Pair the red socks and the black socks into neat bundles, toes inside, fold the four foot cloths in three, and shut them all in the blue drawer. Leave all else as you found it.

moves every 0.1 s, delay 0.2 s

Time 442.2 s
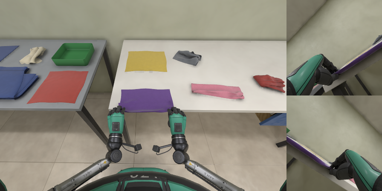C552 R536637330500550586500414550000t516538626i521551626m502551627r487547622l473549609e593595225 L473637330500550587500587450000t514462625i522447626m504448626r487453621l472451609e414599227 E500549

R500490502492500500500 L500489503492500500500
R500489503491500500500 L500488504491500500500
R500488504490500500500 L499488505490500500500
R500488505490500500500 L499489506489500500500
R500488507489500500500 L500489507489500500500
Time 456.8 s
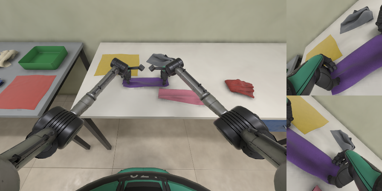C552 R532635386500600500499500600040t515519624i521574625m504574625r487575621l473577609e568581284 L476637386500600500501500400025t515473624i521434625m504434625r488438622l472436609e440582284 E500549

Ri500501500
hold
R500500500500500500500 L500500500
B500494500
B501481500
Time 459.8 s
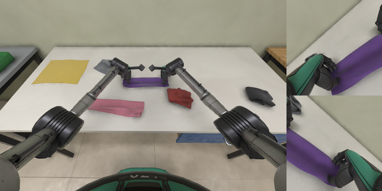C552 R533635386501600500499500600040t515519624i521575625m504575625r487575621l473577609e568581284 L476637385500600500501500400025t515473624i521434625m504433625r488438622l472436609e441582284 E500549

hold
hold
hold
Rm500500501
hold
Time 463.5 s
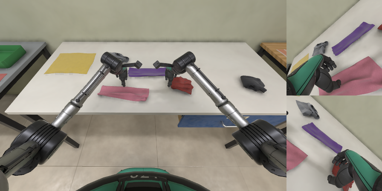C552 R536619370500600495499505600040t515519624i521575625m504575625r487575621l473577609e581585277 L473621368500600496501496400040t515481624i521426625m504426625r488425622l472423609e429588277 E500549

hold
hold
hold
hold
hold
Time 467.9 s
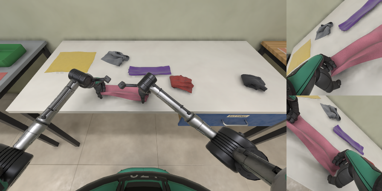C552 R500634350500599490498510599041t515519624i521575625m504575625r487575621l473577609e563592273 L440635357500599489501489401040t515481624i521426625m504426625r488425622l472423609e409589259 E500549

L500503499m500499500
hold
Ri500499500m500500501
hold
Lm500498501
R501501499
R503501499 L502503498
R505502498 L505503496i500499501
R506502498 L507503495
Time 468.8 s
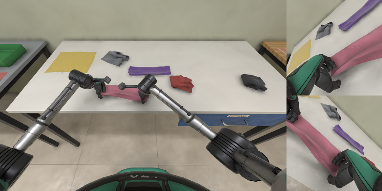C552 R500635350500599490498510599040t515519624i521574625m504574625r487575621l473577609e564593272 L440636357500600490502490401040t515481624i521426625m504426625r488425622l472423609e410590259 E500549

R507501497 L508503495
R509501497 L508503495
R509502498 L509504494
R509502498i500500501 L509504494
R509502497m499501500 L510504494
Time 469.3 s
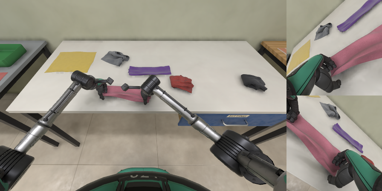C552 R504635349500599490498510599040t515519624i521574625m504574625r487575621l473577609e567593271 L444636355500600490502490400041t515481624i521425626m504425625r488425622l472423609e410591258 E500549

R511502496 L511504494i500500499
R512502496i500501500m500501500 L511504493
R512502497 L512503493
R512502497 L512503492
R512502496 L512503492
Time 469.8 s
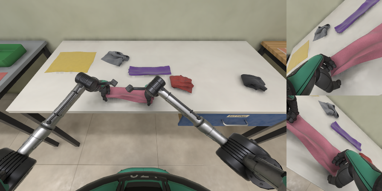C552 R509635347500600490498510599040t515519624i521574626m504574625r487575621l473577609e571594268 L449636352500600490502490400041t515481624i521425625m504425625r488425622l472423609e412592257 E500549

R513502495m500501501 L512503492
R513502495 L513503493m500500501
R513502496 L514503492i501501501
R514502496 L514503492
R514502496i500501499 L514503492
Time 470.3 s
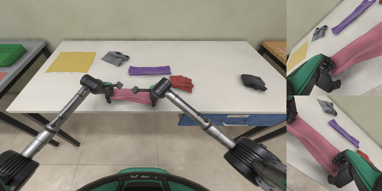C552 R515635345500600490498510599040t515519624i521574626m504575626r487575621l473577609e576594265 L455636349500600490502490400040t515481624i521425625m504426625r488425622l472423609e414593256 E500549

R515502495 L515503491e503502499
R515502495 L515504491e503502499
R515502495i500500501m499501500 L515504491m500498500
R515502495 L515503490
R516502495i500499500 L516503490
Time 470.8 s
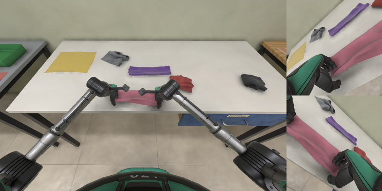C552 R522635343500600490498510599041t515519624i521575625m504574625r487575621l473577609e582594262 L462636345500600490502490400040t515481624i521426626m504426625r488425622l472423609e416595255 E500549

R517502494 L516503491
R517502494 L516503491i500499499
R516502495499501500500 L516503490
R516501495 L517503490
R517502494m501500500 L517503490
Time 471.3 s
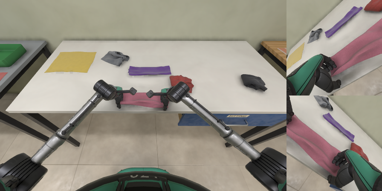C552 R530635340500600490498510599040t515519624i521574625m503575625r487575621l473577609e588593257 L470636340500600490502490400041t515481624i521426625m504425625r488425622l472423609e419596254 E500549

R517502494 L517503490m500499501
R517501494e515493493 L518503489
R518501494i499501501m500501501 L518503489i500500501
R518502494 L517503490
R519502494500500500500 L519503489500500500500i500501501
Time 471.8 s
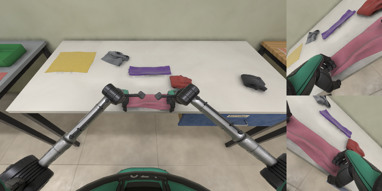C552 R539635337500600490498510599040t515519624i521574626m504575625r487575621l473577609e596590253 L479636335500600490502490400041t515481624i521425625m504426625r488425622l472423609e423598253 E500549

R520502494501500500500 L520503489501500500500m500499501
R521502494502500500500 L521504488501500500500
R520503493502500500500 L520504488502500500500
R515503493503500500500m499500500 L515504489503500501500
R509503493504500500500i501500499 L509505490504500500500
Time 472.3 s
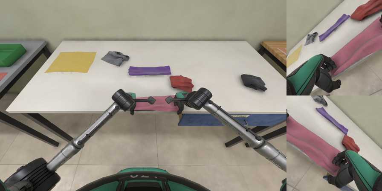C552 R548635334500600494498506600041t515519624i520574626m504575625r487575621l473577609e604586247 L488636331500600494502494400040t515481624i521426626m504426625r488425622l472423609e428600251 E500549

R505504493506501500500 L504505491505501500500i500501499
R502504493507501500500 L501505491506501500500
R501504493508500500500 L500506492508500500500
R500504493508500500500 L500506493508500500500
R500504494509500500500m500499500 L500506494508500501500m500501500
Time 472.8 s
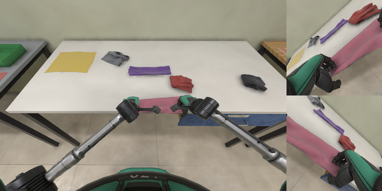C552 R551636331500600506498494600041t515519624i521574625m503575625r487575621l473577609e607584239 L490637327500600506502506400041t515481624i521426625m504424626r488425622l472423609e426601245 E500549

R500504495509500500500m501498500 L500506495508500501500i500499500m500502500
R500504496508500500500m501498500 L500506496508500500500
R500503497508500500500m501498501 L500505496508500500500m500503500e493499492
R500503498509500501500m500498501 L500505496508500500500
R499503498509500501500 L499505497508500500500m500504500
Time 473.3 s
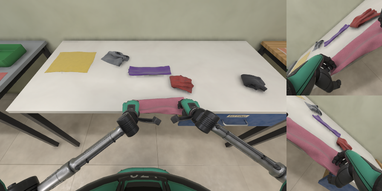C552 R551637329500598521498479598041t515519624i521574625m504575625r487575621l473577609e608584231 L490638326499598522501522402042t515481624i521425625m504423626r488425622l472423609e423601240 E500549

R500504498508500500500m500498500 L500505497508500500500m500504500
R500504498508500500500 L500505498508500500500
R500503499509501500500e494504487 L500505498508500500500
R500503499509501500500 L500504498508500500500m500504499
R500503499509500500500m500498499 L499504499508500500500
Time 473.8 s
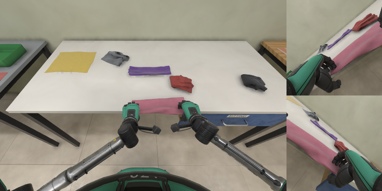C552 R551638329500593537498463593040t515519624i521574625m504574626r487575621l473577609e606586224 L490639325499593537501537407041t515481624i521425625m504425626r488425622l472423609e421601236 E500549

R500502499508500501500 L499504499508500500500
R500502500508500501500 L499504499508499500500
R499502500508500500500 L500504499508500500500
R500502500508500500500m500501500 L500503500508500500500
R500502500508500500500 L500503500507500500500
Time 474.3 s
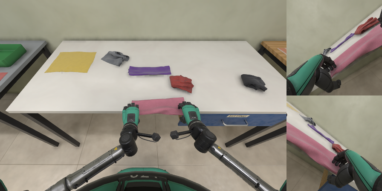C552 R551639329499587550499450587039t515519624i521574625m504573625r487575621l473577609e601589217 L490640325499586551501551414040t515481624i521425625m504427625r488425622l472423609e420601233 E500549

R500501501508500500500 L500503500507500500500
R500502500508500500500m500501500 L500503500507500500500m501501500
R500501500 L500502500505500500500m501500500
hold
hold
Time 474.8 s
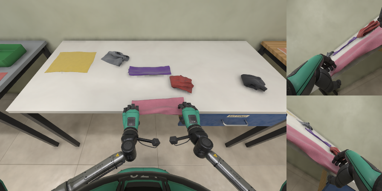C552 R551640329499580561498439580040t515519624i521574625m504574625r487575621l473577609e594592210 L490641326499579561501561421040t515481624i521425625m504427625r488425622l472423609e421601231 E500549

hold
Lm500499500
R500500500501500500500
R500500501503500500500 L500501501503500500500m499499500
R500501500506501500500 L500502501506500500500
R500501500507501500500 L500501501507500500500
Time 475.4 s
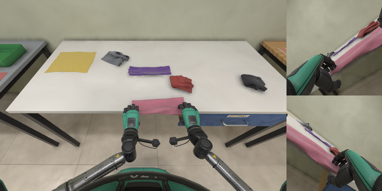C552 R551640330499578562498438578040t515519624i521574625m504574625r487575621l473577609e592592210 L490641326499578562501562422040t515481624i521425625m504426625r488425622l472423609e421601231 E500549

R500502500507500500500 L499501501507500500500
R500502500507500500500 L500501501507500500500
R500503500506500500500e498502501 L500502501506500500500
R500502500506500500500 L500501502506500500500
R500501500506500501500 L500501502506500500500
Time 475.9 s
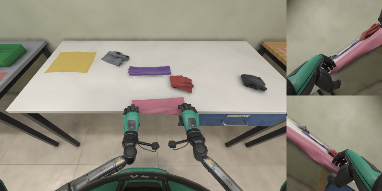C552 R551640330499570572499428569040t515519624i521574625m504574625r487575621l473577609e588594208 L490641326499570572501572430041t515481624i521425625m504426625r488425622l472423609e421601232 E500549

R500501501506500500500 L500501501506500500500
R500501501506500500500 L501502500506500500500
R500502501506500500500 L501502500506500500500
R500502500505500500500 L500501501505500500500
R500501501505500500500 L500501502505500500500
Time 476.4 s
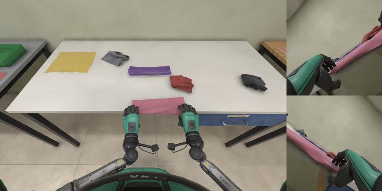C552 R551641331499562579499421562040t515519624i521574625m504574625r487575621l473577609e591594212 L490642327499562579501579438041t515481624i521425625m504426625r488425622l472423609e423602233 E500549

R500501500505500500500 L500501501505500500500
R500501500505500500500 L500501501505500500500
R500501500504499500500 L499502501504500500500
R500501501504499500500 L500501501504500500500
R500501501503500500500 L500501501503500500500
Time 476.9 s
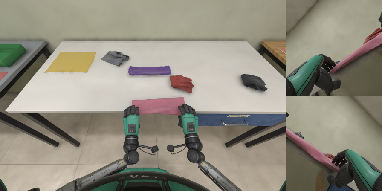C552 R551641331499555584499416555040t515519624i521574625m504574625r487575621l473577609e592594215 L490642328499555584501584445041t515481624i521425625m504426625r488425622l472423609e424602235 E500549

R500501501503500500500 L500501501503500500500
R500501500503500500500 L500500501503500500500
L500500500
hold
hold
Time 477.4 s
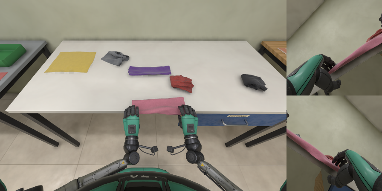C552 R551641331498550586499414550040t515519624i521574625m504574625r487575621l473577609e592595217 L490642329499550586501586450041t515481624i521425625m504426625r488425622l472423609e425603236 E500549

L500500500
Rt500502500i500499500m500497500r500498500l500497500 Lt500498500i500502500m500502500r500503500l500503500
R500498499t500504500i500496500m500495500r500496500l500495500 L500498500t500496500i500504500m500504500r500505500l500505500
R500496498t500504500r500496500l500495500 L500496499t500496500m500504500r500505500l500505500
R500496497t500504500i500496500m500495500r500496500l500495500 L500495498t500496500i500504500m500504500r500505500l500505500
R500496497t500504500i500496500m500495500r500496500l500495500 L500495498t500496500i500504500m500504500r500505500l500505500
R500496498m500495500r500496500l500495500 L500494498m500504500r500505500l500505500
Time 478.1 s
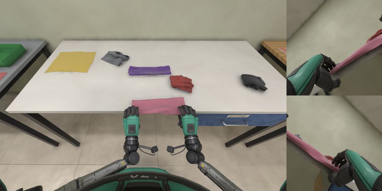C552 R551640330498550586499414550030t515524624i521570625m504568625r487570621l473570609e592594216 L490641328499551586501586449031t515476624i521430625m504431625r488432622l473430609e425602236 E500549

R500495498t500504500i500497500m500495500r500496500l500495500 L500494498t500496500i500504500m500504500r500505500l500505500
R500495498t500504500i500497500m500495500r500496500l500495500 L500495499t500496500i500504500m500504500r500506500l500505500
R500495497t500504500i500497500m500495500r500496500l500495500 L500495499t499496500i500504500m500504500r500506500l500505500
R500496497t500504500i500497500m500495500r500496500l500495500 L500495498t499496500i500504500m500504500r500506500l500505500
R500496498t500504500i500497500m500495500r500496500l500495500 L500495498t500496500i500504500m500505500r500506500l500505500
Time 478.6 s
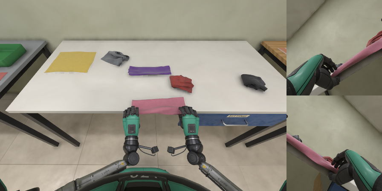C552 R551638329498550586499414550019t515529624i521565625m504561625r487564621l473563609e593593214 L490639327499551586501586449020t515471624i521436625m504437625r488440622l472437609e423602235 E500549

R500497499t500504500i500497500m500495500r500496500l500495500 Lt500496500i500504500m500505500r500506500l500505500
Rt500504500i500496500m500495500r500496500l500495500 Lt500496500i500504500m500505500r500506500l500505500
Rt499504500m500495500r500496500l500495500 Lt500496500i500504500m500505500r500506500l500505500
Rt499504500i500496500m500495500r500496500l500495500 Lt500496500i500504500m500505500r500505499l500505500
Rt500504500i500496500m500495500r500496500l500495500 Lt500495500i500505500m500505500l500505500
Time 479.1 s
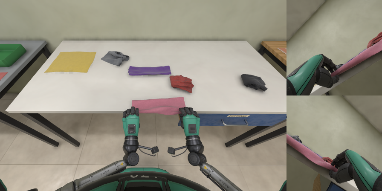C552 R551637329498550586499414550006t515535624i521560625m504553626r487558621l473555609e594593213 L490637327499551586501586449007t515465624i521442625m504444625r488450622l472445609e423602234 E500549

Rt500505500i500496500m500495499r500496500l500496500 Lt500494500i500506500m500505500l500504500
Rt500506500i500496500r500496500 Lt500496499i500507499m500506499r500501500
Rt500507500i500496500m500496499r500495500 Lt501495499m500504499
Rt500509499i500495500m500498499r500495500 Lt502479493i499512495m501505497
Rt500504499i499494500r500496500 Lt504464485i498518492m501508495
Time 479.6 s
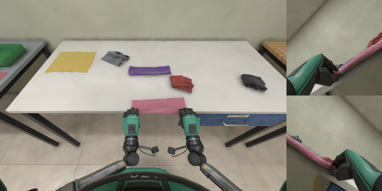C552 R551637329498550586499414550000t515538626i522555626m504550627r487551621l472549609e594593214 L490637327499550586501586450005t514467626i521444627m503449626r488453621l472451609e423602234 E500549

Ri499493499 Lt506455477i498523489m501511494
Rt501506498i499495498m500497498
Rt502522493i499491496m500493497 Lt507460478
Rt504537484i499485493m501490495 Lt506460478i499522490m504512494
Rt506547475i498480489m502487492 Lt506460478
